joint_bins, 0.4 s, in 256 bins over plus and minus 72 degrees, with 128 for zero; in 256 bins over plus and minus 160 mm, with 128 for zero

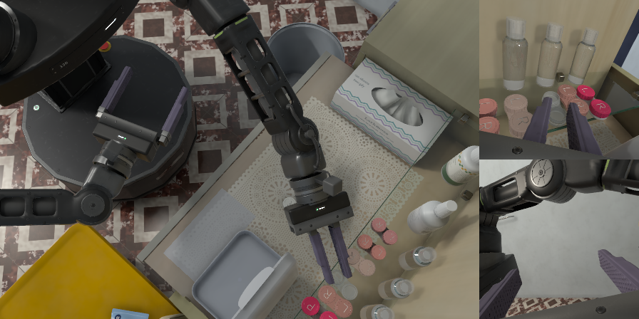R joints -120 -73 -122 107 4 64 -113, 395 -4 196, -32 95 0, 95 32 -1, 110. L joints -10 85 -10 36 -85 -15 67, 883 -47 121, 80 -47 -38, -51 -86 0, 23. Torso joints 469. Camera 796 -217 961, -22 25 -94, 76 65 0

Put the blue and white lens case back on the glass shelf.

128 128 128 128 128 128 128 255 128 127 129 130 129 128 126 88 128
